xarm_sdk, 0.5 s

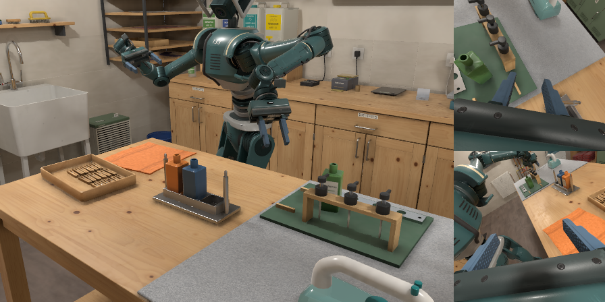R 393 -53 316, -36 88 -32, 93 31 -22, 110. L 202 767 208, 9 70 -71, 99 -14 -1, 46. Base. Camera 709 1738 565, -33 -88 -33, -94 35 -1
right.set_servo_cartesian([392.7, -53.5, 316.2, -145.9, -67.4, 76.3])
right.set_gripper_position(850)
left.set_servo_cartesian([202.1, 767.5, 208.3, -179.1, -44.6, 81.3])
left.set_gripper_position(352)
base.move(0.0, 0.0, 0.0)

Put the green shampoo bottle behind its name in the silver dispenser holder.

right.set_servo_cartesian([392.9, -53.4, 316.1, -145.8, -67.3, 76.2])
left.set_servo_cartesian([107.7, 811.1, 187.3, -179.0, -53.0, 129.8])
base.move(-0.1, 0.1, 0.0)
